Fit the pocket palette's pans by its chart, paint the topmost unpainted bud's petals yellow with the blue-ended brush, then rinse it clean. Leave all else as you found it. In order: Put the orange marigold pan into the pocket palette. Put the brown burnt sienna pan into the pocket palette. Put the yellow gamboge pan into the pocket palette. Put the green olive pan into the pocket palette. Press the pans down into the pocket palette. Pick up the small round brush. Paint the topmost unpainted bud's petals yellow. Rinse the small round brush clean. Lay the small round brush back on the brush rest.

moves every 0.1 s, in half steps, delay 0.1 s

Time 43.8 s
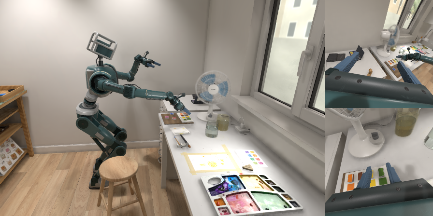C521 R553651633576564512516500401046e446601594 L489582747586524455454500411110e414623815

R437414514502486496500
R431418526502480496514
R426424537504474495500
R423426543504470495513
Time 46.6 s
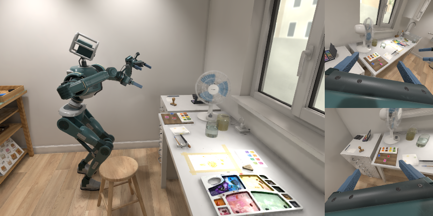C521 R453596616575550544550500413110e351591553 L463582706573524436434500425110e405623789

B429485433
B428485432
B429485433
B430485434
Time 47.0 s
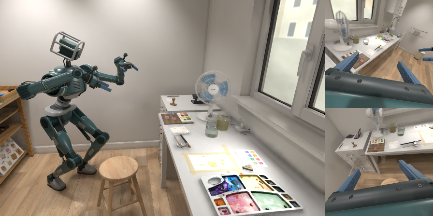C521 R407596591582550529533500405110e296591549 L434582678560524424421500438110e393623771

B433486437
B438487441
B443487445
B449488451
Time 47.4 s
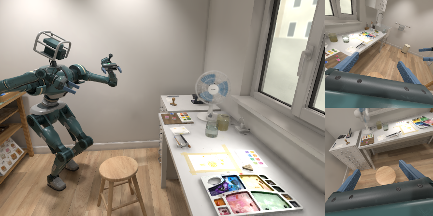C521 R360596576586550513515500401110e243591555 L402582656545524414411500454110e379623755

B455489458
B463491465
B471493472
B480495480
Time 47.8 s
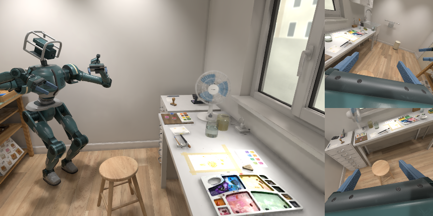C521 R326596571587550502502500400110e207591564 L378581645534524409406500465110e368623746

B489497489
B497498497
B503498500
B509495499
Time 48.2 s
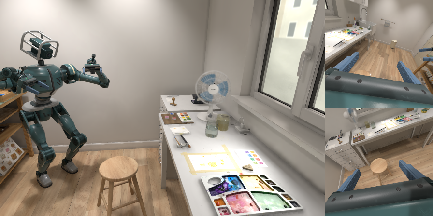C521 R315596570587550499498500400110e197591568 L371581642530524408405500469110e364623743

B513492497
B517488497
B521486496
B526483496
